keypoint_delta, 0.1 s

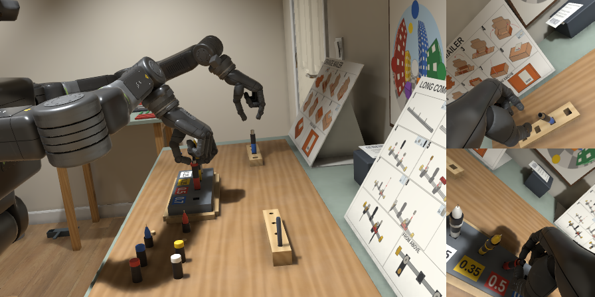R -91 275 965, -10 99 -1, 99 10 0, 4, tips 18 32 107, 19 59 108, 6 43 69, -10 41 61, -21 40 56. L 59 231 1290, 0 100 0, -100 0 0, 13, tips 15 -27 124, 15 -67 125, 7 -43 74, -10 -40 66, -21 -39 59. Base. Camera 371, -2 24 97, 100 10 0

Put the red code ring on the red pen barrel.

R500500500505501500496500500m500500500r500500500l500500500 L500500500505500500496501500t500500500i500501500m500500500r500500499l500500500 B500500500
